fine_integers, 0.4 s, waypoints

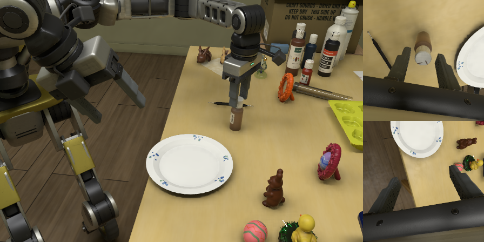R 451 105 243, 10 50 -86, 64 63 44, 82. L 396 472 99, 0 0 -100, 24 -97 0, 42. Camera 879 -76 541, -65 48 -59, 60 80 0
45075,10473,24336,-10474,-27639,-7946,8200,39631,47242,9924,-31164,-3853,14,4198

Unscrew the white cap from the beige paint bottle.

45062,10508,24342,-10468,-27629,-7928,8200,39620,47261,9272,-31154,-3880,-5,4198
